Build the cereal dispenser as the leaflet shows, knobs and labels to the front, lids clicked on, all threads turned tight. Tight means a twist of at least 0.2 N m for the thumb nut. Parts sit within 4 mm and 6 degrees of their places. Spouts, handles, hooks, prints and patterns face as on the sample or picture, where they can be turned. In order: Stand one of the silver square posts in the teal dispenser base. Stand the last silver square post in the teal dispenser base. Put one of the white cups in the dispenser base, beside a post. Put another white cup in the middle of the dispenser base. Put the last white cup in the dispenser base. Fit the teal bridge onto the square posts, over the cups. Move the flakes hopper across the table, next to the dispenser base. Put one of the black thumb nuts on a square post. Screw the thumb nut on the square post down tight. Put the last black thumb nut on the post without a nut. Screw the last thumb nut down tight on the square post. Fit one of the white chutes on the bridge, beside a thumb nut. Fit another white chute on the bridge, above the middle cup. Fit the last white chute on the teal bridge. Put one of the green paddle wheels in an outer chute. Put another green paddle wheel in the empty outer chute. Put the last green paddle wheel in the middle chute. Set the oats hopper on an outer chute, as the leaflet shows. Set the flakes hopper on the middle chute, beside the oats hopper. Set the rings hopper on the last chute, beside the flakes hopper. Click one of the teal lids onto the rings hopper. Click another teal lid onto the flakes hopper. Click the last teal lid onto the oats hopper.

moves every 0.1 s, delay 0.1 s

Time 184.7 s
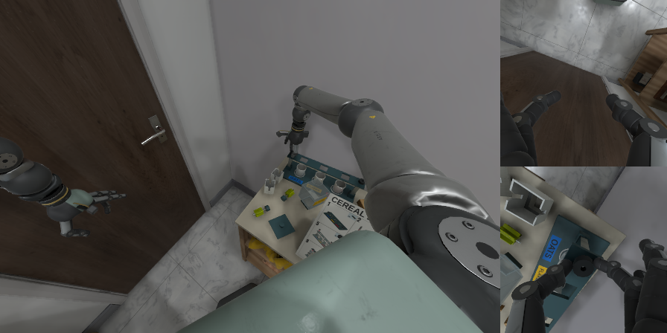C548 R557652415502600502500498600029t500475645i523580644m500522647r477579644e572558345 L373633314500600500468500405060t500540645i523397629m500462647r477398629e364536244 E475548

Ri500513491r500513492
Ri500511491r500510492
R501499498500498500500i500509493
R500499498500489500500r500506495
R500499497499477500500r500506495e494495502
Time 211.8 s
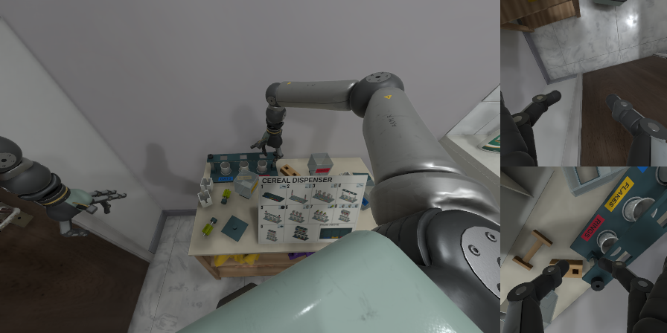C548 R526641396500600500430500572038t500471645i523602629m500527646r477602629e573543344 L373632314500600500468500405060t500540645i523397629m500462647r477398629e364536244 E475548

Rt500463503i500477515m500534502r500477515
Rt500460497i500477513m500534498r500477513
Rt500472495i500484508m500523497r500484508
Rm500515497
hold
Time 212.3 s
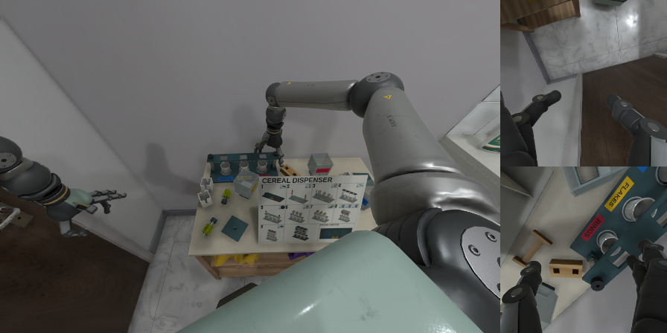C548 R526641396500600500430500572122t500428646i523576646m500569648r477576646e573543344 L373632314500600500468500405060t500540645i523397629m500462647r477398629e364536244 E475548

hold
R494499496501498500500t500501499i500497500m500499499r500496500
R486499492501495500500t500505499i500494500m500494499r500493500
R474500485502490501500t500509500i500491500m500491500r500491500
R464500480503486501500t500510500i500490500m500490500r500490500
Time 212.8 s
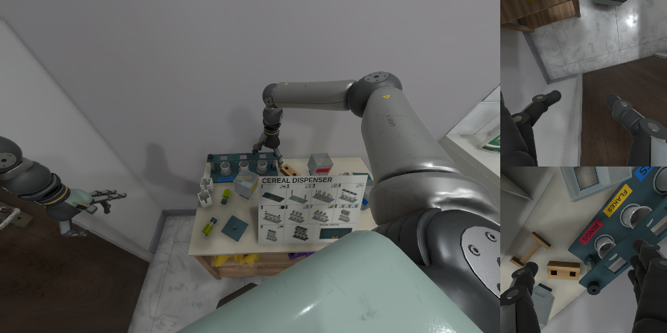C548 R521641394500600502427499568122t500429645i523570647m500569647r477569647e572543345 L373632314500600500468500405060t500540645i523397629m500462647r477398629e364536244 E475548

R456500477503483501500t500510500i500489500m500490500r500490500
R454500476503482501500t500508500i500489500m500489500r500489500e475498504
R453501476503482501500t500507500i500489500m500489500r500489500e474496503
R453500476504482501500t500506500i500489500m500489500r500489500e470498503
R454500475504482501500t500506500i500489500m500489500r500489500e468499502
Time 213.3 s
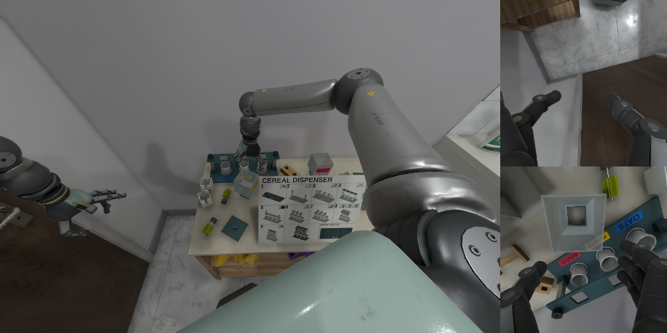C548 R497641383497600507409494541094t500441645i523553647m500553647r477553647e563541346 L373632314500600500468500405060t500540645i523397629m500462647r477398629e364535244 E475548

R454500475504482500500t500507500i500489500m500490500r500489500
R454503475504482500500t500508499i500495500m500495500r500495500
R453503476505482500500t500510499i500496500m500496500r500496500
R455505477505481500500t500510500
R455508476505480499500t500501500i500497500r500497500e459503494
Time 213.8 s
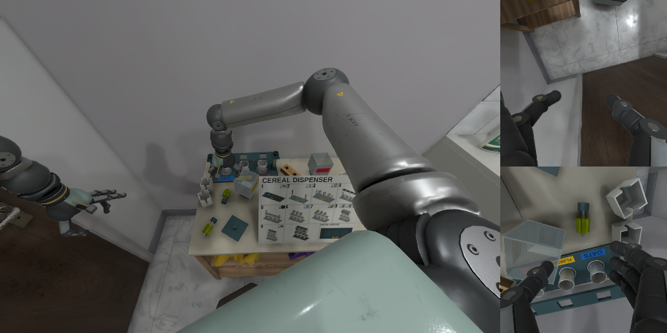C548 R471643370494599514400493507073t500451645i523542647m500542647r477542647e545542347 L373632314500600500468500405060t500540645i523397629m500462647r477398629e364536244 E475548

R457513477505479499500t500506500i500494500m500494500r500494500e455504491
R458518478506478499500t500501500i500499500m500499500r500499500
R465526481507478498500t500504500i500501500r500501500
R474530486506479498500
R487525492504485499500
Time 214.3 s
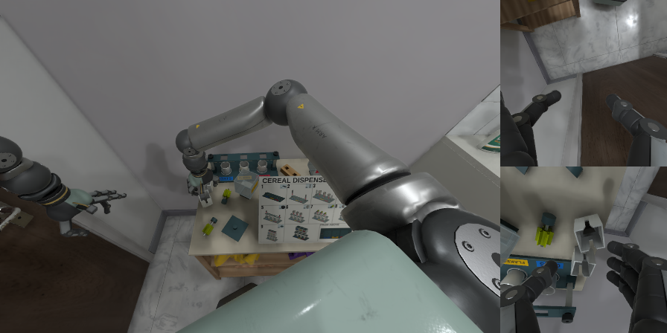C548 R449654360491597521406498467066t500456645i523540647m500540647r477540647e523546342 L373632314500600500468500405060t500540645i523397629m500462647r477398629e364536244 E475548

R496518497503492500500
R501508499
R502502499500499500500
hold
hold
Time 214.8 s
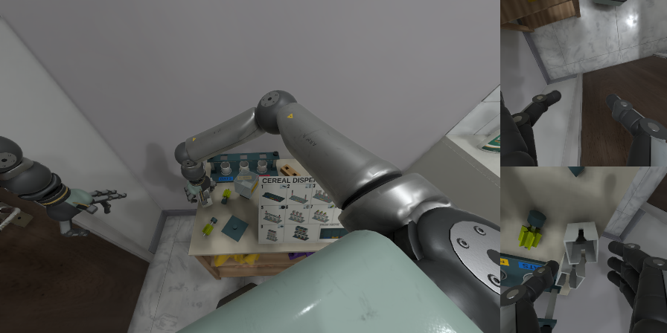C548 R446660358489597523410500456065t500457645i523541647m500540647r477541647e517551341 L373632314500600500468500405060t500540645i523397629m500462647r477398629e364536244 E475548

hold
hold
R502499500
R503498500
hold
R501499500
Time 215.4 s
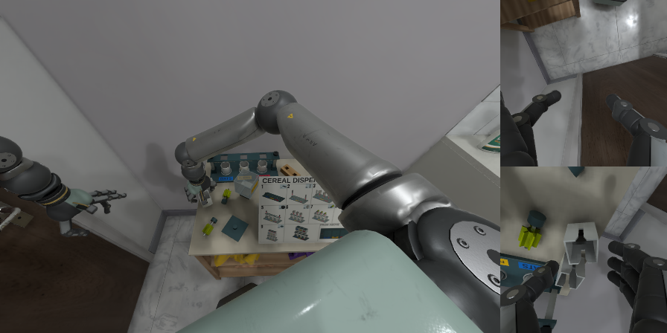C548 R447660358489597523410500456065t500457645i523541647m500540647r477541647e518551341 L373632314500600500468500405060t500540645i523397629m500462647r477398629e364536244 E475548

hold
hold
R502504499
R502510499t500502500i500498500m500498500r500498500
R502516500t500505500i500495500m500495500r500495500
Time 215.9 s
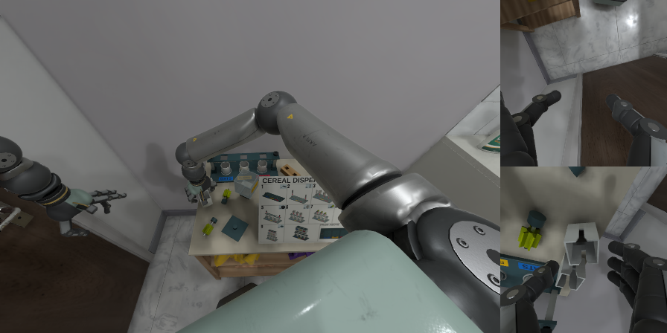C548 R447662359489597523410500456065t500457645i523541647m500540647r477541647e518551341 L373632314500600500468500405060t500540645i523397629m500462647r477398629e364536244 E475548

R501520499e492512496
R501517499t500505500i500495500m500495500r500495500e492510496
R501512499t500505500i500495500m500495500r500495500e495510497
R501506499t500505500i500495500m500495500r500495500
R501501499501501501500t500505500i500495500m500495500r500495500
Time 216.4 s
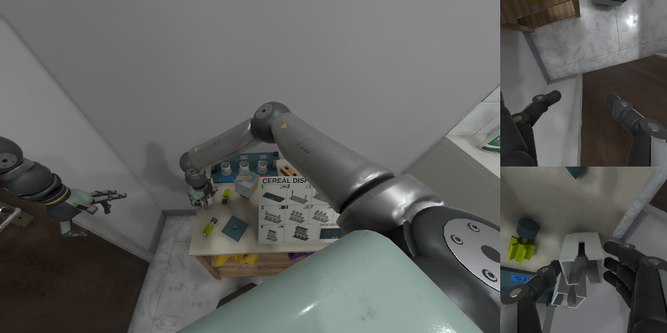C548 R447671359489597523410500456053t500463645i523534647m500534647r477534647e516557339 L373633314500600500468500405060t500540645i523397629m500462647r477398629e364536244 E475548

Rt500505500i500495500m500495500r500495500
R502499500500500500500t500505500i500495500m500494500r500495500
Rt500501500i500499500m500499500r500499500
R501499500t500506498i500498499m500498499r500498499
R501497499t500511497i500496499m500496499r500496499
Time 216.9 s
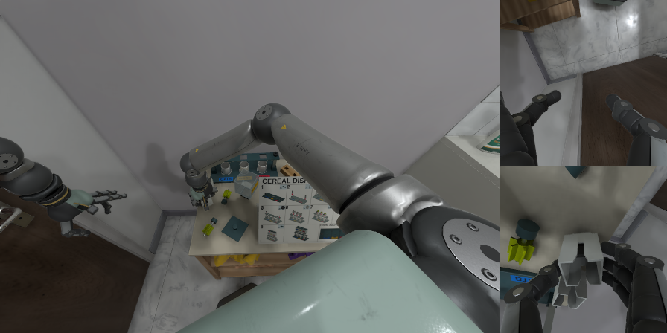C548 R447671359489597523410500457047t500465645i523530647m500530647r477530647e516558339 L373633314500600500468500405060t500540645i523397629m500462647r477398629e364536244 E475548

R501491499t500515496i500493498m500493498r500494498
R501482500r500493499
R502468503500503500500i500492498m500492498
R505456509500506500500i500493499r500493499
R509453520500508500500
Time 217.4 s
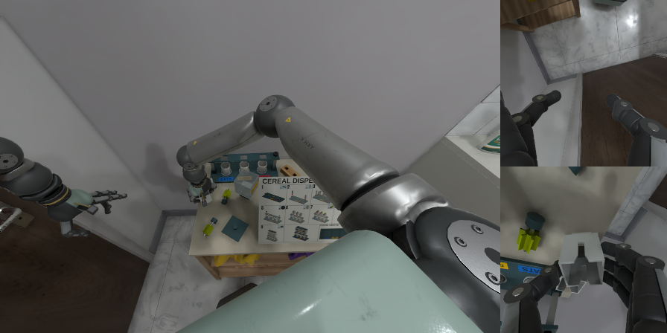C548 R447661360490597524409500459045t500467645i523530646m500530647r477530646e517553340 L373633314500600500468500405060t500540645i523397629m500462647r477398629e364536244 E475548

R513459530499509500500e510478503
R516465539499509500500e510480502
R518469544500508500500
R519472546500507500500
R519475546500507500500
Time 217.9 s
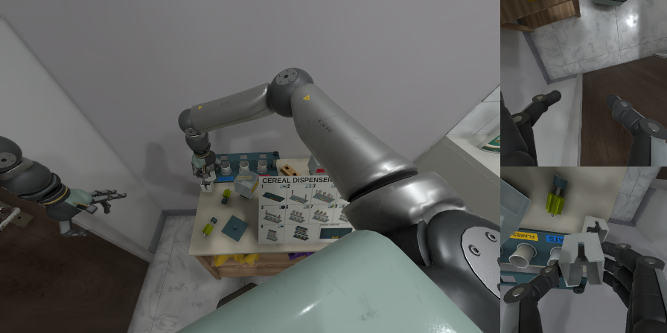C548 R454641379493597524403500474045t500467645i523530647m500530647r477530646e524540342 L373632314500600500468500405060t500540645i523397629m500462647r477398629e364536244 E475548

R519478548501508500500
R519483548501508500500
R519492546500509500500
R517501541500510500500
R512509527501507500500
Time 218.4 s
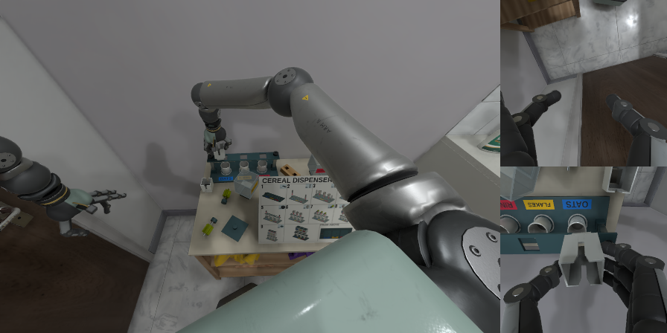C548 R464633405497597524401500489045t500467645i523530647m500530647r477530646e524540342 L373632314500600500468500405060t500540645i523397629m500462647r477398629e364536244 E475548

R505513511501504500500
R503508502
R502502499501501500500
hold
hold
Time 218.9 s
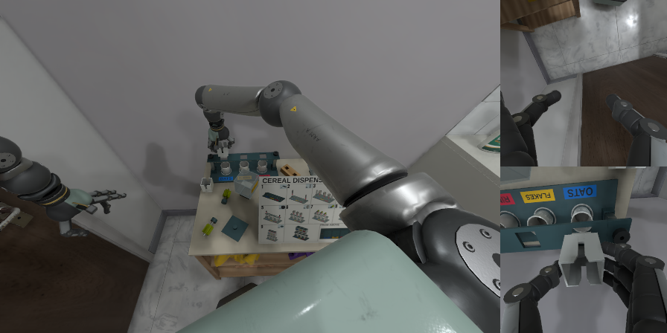C548 R466637410499597525400500495045t500467645i523530647m500530647r477530646e519546341 L373632313500600500468500405060t500540645i523397629m500462647r477398629e364536244 E475548

hold
hold
R502499498
R502499497
hold
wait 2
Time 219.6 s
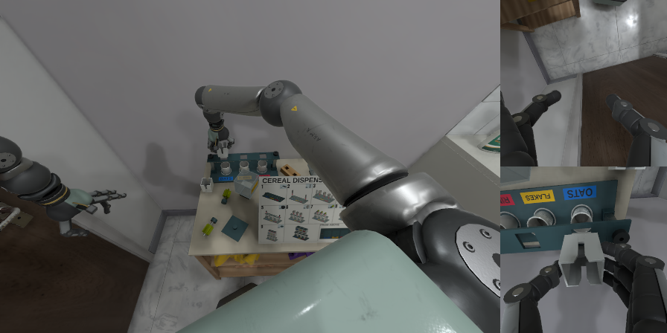C548 R466637410499597525400500495045t500467645i523530647m500530647r477530646e519546341 L373632314500600500468500405060t500540645i523397629m500462647r477398629e364536244 E475548

R502504499
R502508498501500501500
R502511498
R503512499
R502513498
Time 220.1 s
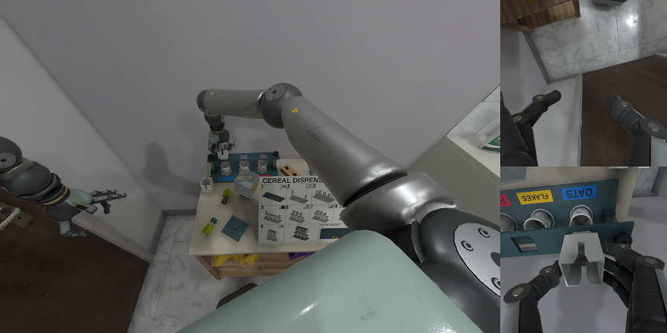C548 R466641410498596526400499495045t500467645i523530647m500530647r477530646e520547341 L373632314500600500468500405060t500540645i523397629m500462647r477398629e364536244 E475548

R502510498
R502505499
hold
hold
hold
